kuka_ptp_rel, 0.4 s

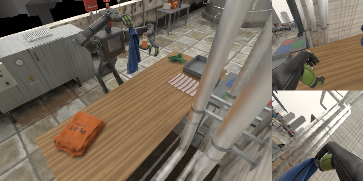R joints 135 36 -78 107 55 -81 60, 481 -89 683, 78 -1 -63, 62 19 76, 0, tips 15 42 123, 16 58 126, 4 56 125, -13 50 122, -28 52 109. L joints 86 75 -74 127 73 -56 69, 457 205 313, 9 -46 -88, -100 -4 -9, 50, tips 15 -14 124, 21 -79 125, 4 -79 125, -12 -79 122, -27 -81 110. Torso joints 462. Base. Camera 1356 -870 1113, -54 49 -68, 70 71 -4

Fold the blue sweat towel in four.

L: PTP_REL {A1 -5.69, A2 0.01, A3 0.44, A4 2.15, A5 -7.07, A6 12.16, A7 13.43}
L: GRIP(50.0)
